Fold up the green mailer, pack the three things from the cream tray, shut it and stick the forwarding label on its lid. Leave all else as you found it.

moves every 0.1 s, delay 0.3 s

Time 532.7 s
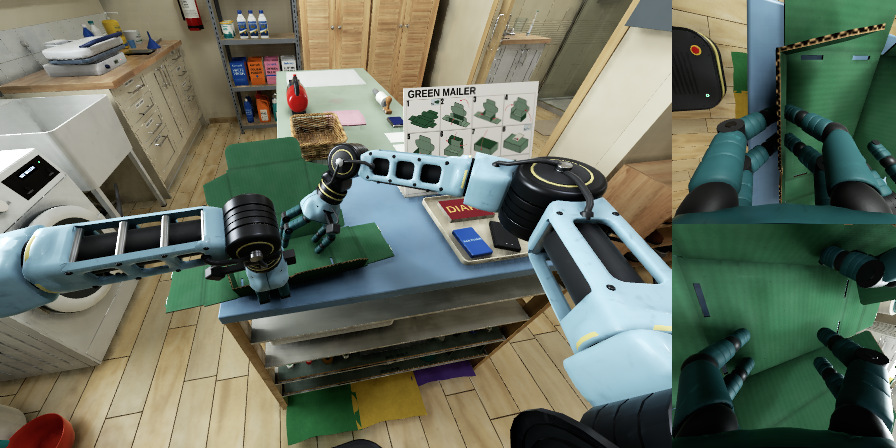C544 R481612350451586486417449476069t519457631i519542631m481543631r481457631e572556316 L470613321493597522473477593000t518505630i519493631m481493631r481506630e405555277

L499504505
L500505503
hold
hold
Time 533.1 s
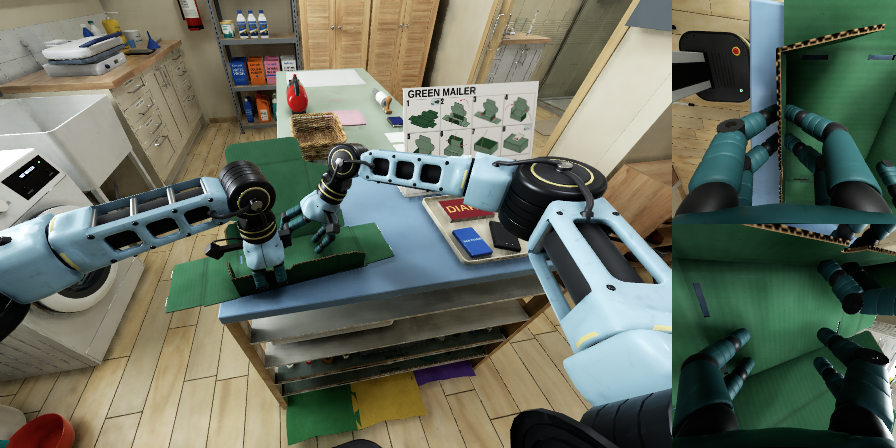C544 R481612349451586486417449476069t519457631i519542631m481543631r481457631e572556316 L469612323501600496472504596000t518505630i519493631m481493631r481506630e409557279

R500498500498499502500t500499501i500494500m500494500r500498500 L500507503
R501484500499497502500t500503500i500492500m500492500r500505500 L500510503
R511478500504489505500t500517498i500475496m500475496r500526497 L500510503498500500500t500476485r500466473
R525478500511480507500t500530494i500462489m500462489r500543489
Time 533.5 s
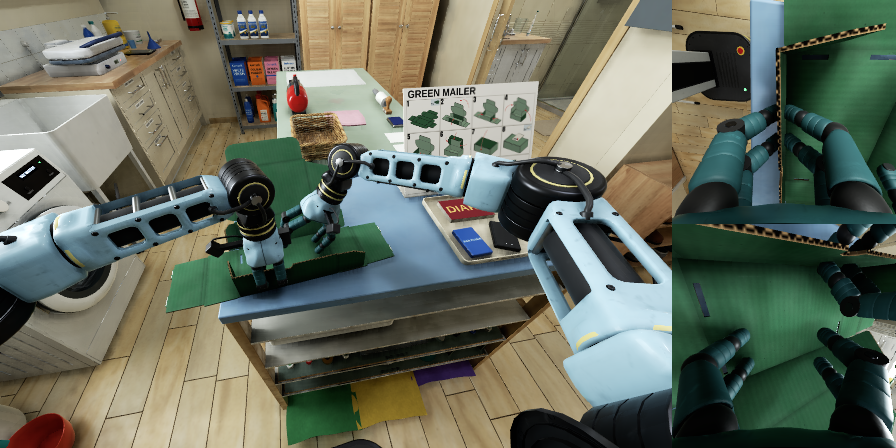C544 R481612350451586486417449476068t519457631i519542631m481542631r481457631e572556316 L469612324502600495472506596000t518505630i519493631m481493631r481505630e409557279

R539487500518472509500t500533490i500458482m500457482r500546482 L500510501498500500500
R538494500517474508500t500498502i500508503m500508503r500494502
R525498500511483505500t500485505i500524508m500524508r500477507
hold
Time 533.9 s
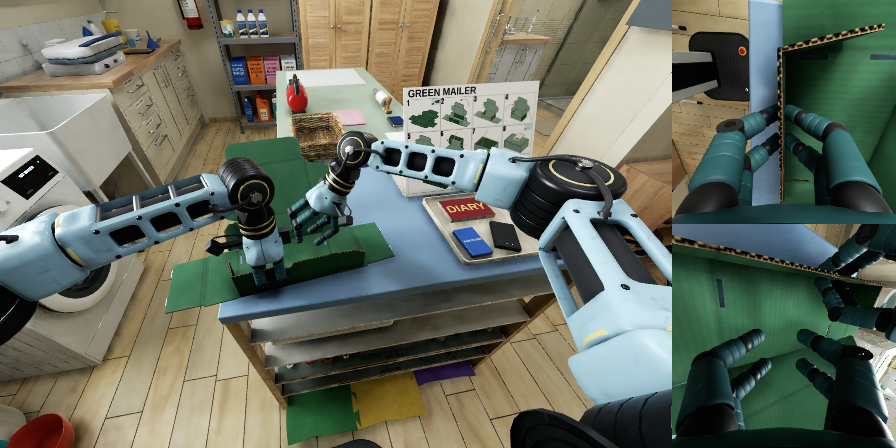C544 R486605349449585485425447460019t519478628i519514626m481514626r481485627e576555315 L469612324502600493472507596000t518505630i519493631m481493631r481505630e409558279

hold
R500500501500499500500
hold
hold
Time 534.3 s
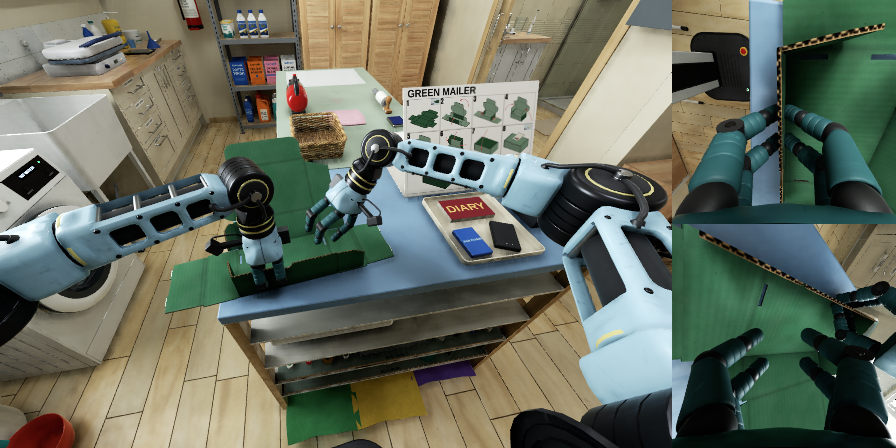C544 R494604349447584486437450440043t519469631i519529631m481529631r481471631e585556312 L469612324503600492472508596000t518505630i519493631m481493631r481505630e409558279

hold
L500500501500500500500
hold
hold
L500501498
